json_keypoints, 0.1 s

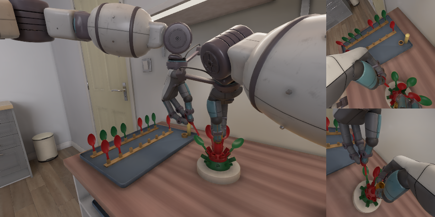R 784 51 130, 0 0 -100, 93 37 0, 17, tips 22 39 152, 33 77 154, 8 76 153. L 777 158 164, 8 -46 -88, 4 -89 46, 0, tips 21 -50 153, 33 -63 155, 7 -62 154. Base. Camera 348 -147 323, 70 68 -23, 68 -73 -7
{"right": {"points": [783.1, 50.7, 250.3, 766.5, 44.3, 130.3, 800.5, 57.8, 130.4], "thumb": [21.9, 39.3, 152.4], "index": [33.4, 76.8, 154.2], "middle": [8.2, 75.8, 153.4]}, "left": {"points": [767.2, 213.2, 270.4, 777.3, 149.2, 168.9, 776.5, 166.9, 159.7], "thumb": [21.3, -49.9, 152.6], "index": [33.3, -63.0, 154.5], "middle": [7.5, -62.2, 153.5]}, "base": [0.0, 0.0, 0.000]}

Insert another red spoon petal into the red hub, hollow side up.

{"right": {"points": [783.6, 50.9, 248.6, 773.5, 47.0, 128.6, 794.1, 55.1, 128.6], "thumb": [23.9, 62.2, 144.5], "index": [31.4, 64.7, 150.2], "middle": [8.0, 65.7, 149.4]}, "left": {"points": [768.1, 203.8, 251.2, 778.3, 137.2, 151.4, 777.5, 154.8, 141.6], "thumb": [24.5, -72.8, 143.4], "index": [30.1, -50.1, 149.4], "middle": [7.3, -53.1, 148.5]}}
